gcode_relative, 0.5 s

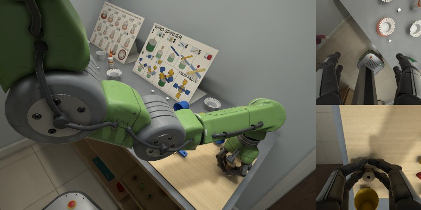R 454 -450 32, 0 0 -100, 17 99 0, 0, tips 18 -9 144, 18 6 142, -18 17 146, -18 -16 146. L 374 394 234, 0 0 -100, 64 -77 0, 126, tips 18 74 147, 18 -74 147, -18 -74 147, -18 74 147. Base. Camera -10 -399 568, 67 38 -63, 57 -81 12

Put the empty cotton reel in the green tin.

T1 G91 G1 X-0.9 Y0.0 Z18.4
T1 M100 (thumb) 0.0 5.8 -2.7
T1 M100 (index) 0.0 -7.7 -3.4
T1 M100 (middle) 0.0 -8.5 -3.3
T1 M100 (ring) 0.0 7.6 -3.4
